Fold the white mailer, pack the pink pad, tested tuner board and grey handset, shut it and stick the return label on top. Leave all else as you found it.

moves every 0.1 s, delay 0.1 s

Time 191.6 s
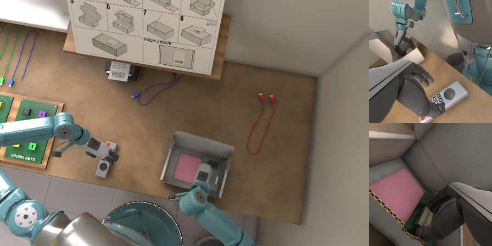C577 R521808277519598495527500596045t514512625i521572626m505572624e557777206 L425800293494598480404500530053t515487624i521419625m504418625e341732292

Rt501500500i499512499 Li500499500
Rt501502500i499509499
Ri500501500
R500498500t500502500i500497501 Lt500501500
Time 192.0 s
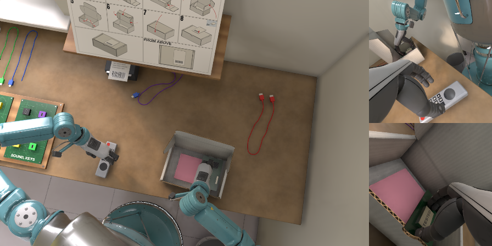C577 R521808277519598495527500596058t515510625i521586625m505580625e557777206 L425800293494598480404500530053t515487624i521419625m504419625e341732292

R500495500t500501500
R500486500i500497500
R500478500
R500471500
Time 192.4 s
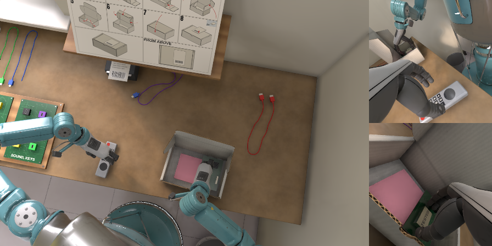C577 R521805277519598495527500596055t515512625i521583626m505581625e557776207 L425800293494598480404500530054t515488624i521418625m504419625e341732292

R500469500500499500500
R500477498500496500500 L500502500501500499500
R500486495500491501500m499501500 L500503500503500499500
R502490490502483503500 L500506499506500499500
